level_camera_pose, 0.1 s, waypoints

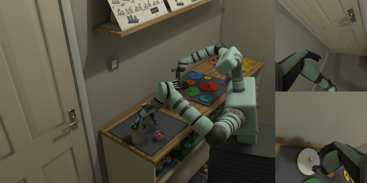R 266 1062 2007, -2 100 1, -4 -1 100, 34, tips 13 16 105, 20 62 106, 6 62 105. L -9 803 1057, 0 100 0, 95 0 31, 81, tips 13 10 103, 18 -89 104, 3 -90 105. Base. Camera 1168, -3 50 86, 100 6 0
R567766752498600501496499600034t500500500i500500500m500500500 L498701514500600500595500531081t500500500i500500500m500500500 B500500500

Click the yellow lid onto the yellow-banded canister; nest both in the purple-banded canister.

R577768761499600501506499600034 L498701514500600500595500530081 B499500500
